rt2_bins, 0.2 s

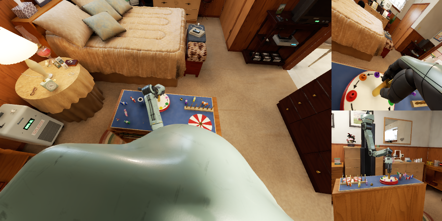R 599 297 896, 6 0 -100, 98 -17 6, 18, tips 19 35 148, 31 72 149, 8 72 149, -14 52 67. Base. Head 21 62. Camera 68 24 1696, 45 17 -88, 37 -93 0

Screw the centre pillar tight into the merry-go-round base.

0 128 128 129 128 128 72 247 128 128 128 128 128 128 128 128 128 128 128 128 128 128 128 128 128
